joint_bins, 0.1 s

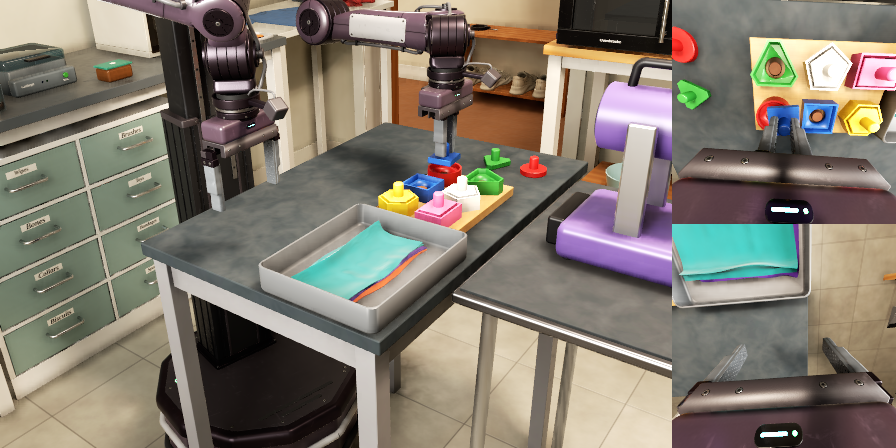R joints 65 47 -91 101 -74 -20 126, 417 -197 135, 0 0 -100, 26 -97 0, 110. L joints 2 -7 16 95 -59 -98 55, 430 222 94, 0 0 -100, 20 -98 0, 17. Torso joints 906. Base. Camera 1307 -673 570, -72 52 -45, 60 80 -5

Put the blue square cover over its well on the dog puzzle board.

128 128 128 128 128 128 128 254 128 129 121 126 130 129 131 33 128 128 128 128
